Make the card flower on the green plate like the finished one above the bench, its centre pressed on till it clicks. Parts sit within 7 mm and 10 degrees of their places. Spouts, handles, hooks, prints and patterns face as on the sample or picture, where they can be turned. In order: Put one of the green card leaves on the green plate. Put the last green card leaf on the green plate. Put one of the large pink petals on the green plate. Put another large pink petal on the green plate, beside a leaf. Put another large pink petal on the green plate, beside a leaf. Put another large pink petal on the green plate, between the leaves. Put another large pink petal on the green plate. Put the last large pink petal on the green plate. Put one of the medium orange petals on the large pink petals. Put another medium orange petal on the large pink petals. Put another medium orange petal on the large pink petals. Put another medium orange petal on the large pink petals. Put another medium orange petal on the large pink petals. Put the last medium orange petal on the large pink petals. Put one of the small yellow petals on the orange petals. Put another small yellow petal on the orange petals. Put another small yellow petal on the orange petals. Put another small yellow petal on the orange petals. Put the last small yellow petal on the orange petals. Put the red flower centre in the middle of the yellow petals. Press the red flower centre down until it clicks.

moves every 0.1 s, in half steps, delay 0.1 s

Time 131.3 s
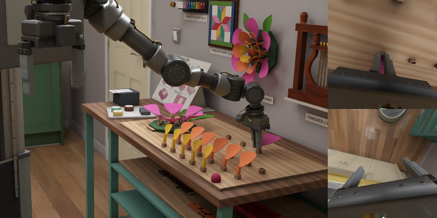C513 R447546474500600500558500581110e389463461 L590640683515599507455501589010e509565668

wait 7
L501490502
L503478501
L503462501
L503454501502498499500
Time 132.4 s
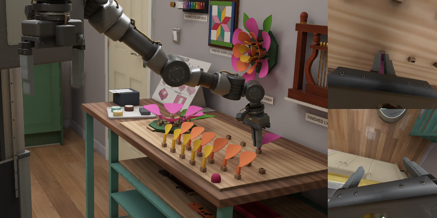C513 R447546474500600500558500581110e389463461 L591637683514599507455501589010e508566668

L501456504502486499500
L498466505501472497500
L495472508501462497500
L489476510501460497500
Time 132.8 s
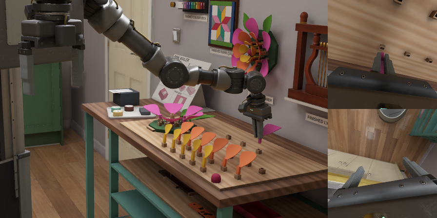C513 R447546474500600500558500581110e389463461 L591629684515598509444500583010e506568667

L486476514501460497500
L481480518501460496500
L476484521501460496500
L472486523501460497500
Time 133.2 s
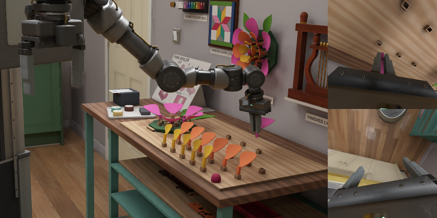C513 R447546474500600500558500581110e389463461 L587624687514598514423502563010e502572667

L469486526501460497500
L467488527501462497500
L464490530501462497500
L461490533501462497500
